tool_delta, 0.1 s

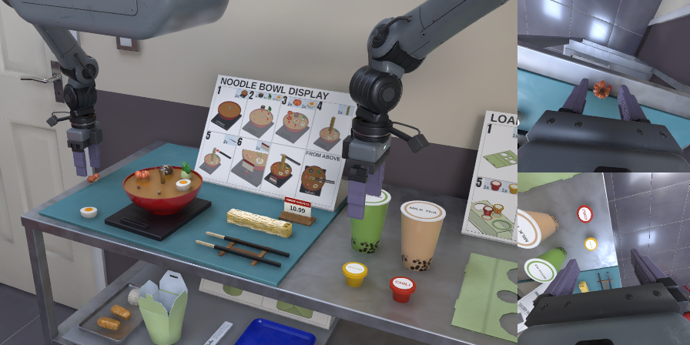R 199 478 962, 0 100 0, -46 0 -89, 94. L -468 653 1505, 0 100 0, 32 0 95, 55. Base. Camera 1556, 0 40 91, 100 -1 0

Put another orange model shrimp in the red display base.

R500500500 L500499520500500500500
